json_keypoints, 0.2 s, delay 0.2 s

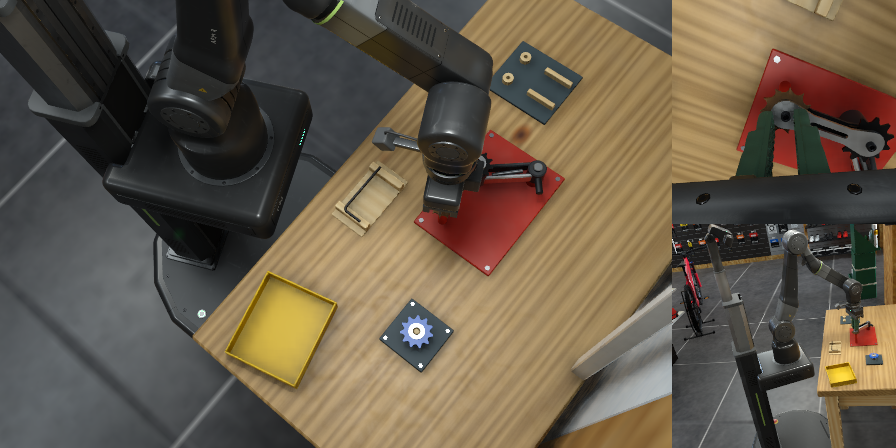R 443 -50 105, 0 0 -100, -5 100 0, 15. Camera 494 -456 1109, -18 31 -94, 96 28 -9
{"arm": {"points": [443.7, -50.3, 224.9, 444.2, -67.7, 104.9, 442.4, -32.8, 104.9]}}

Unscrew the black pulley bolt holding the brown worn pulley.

{"arm": {"points": [444.2, -48.6, 215.6, 444.3, -58.6, 95.6, 443.3, -38.6, 95.6]}}
